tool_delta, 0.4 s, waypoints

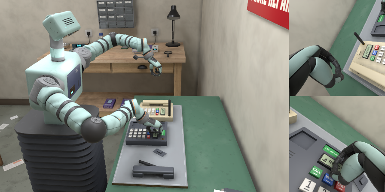R 31 712 1050, 4 98 22, 99 -1 -17, 0, tips 15 31 90, 16 43 91, 6 37 62. L 50 542 1396, 0 100 0, -86 0 51, 0, tips 15 -34 90, 16 -43 91, 6 -37 57. Base. Camera 756, -1 43 90, 100 3 0

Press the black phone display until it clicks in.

R497500514500500500500t500503501i500500500m500500500 L500500500500500500500t500499499i501502499m500500500 B500500500
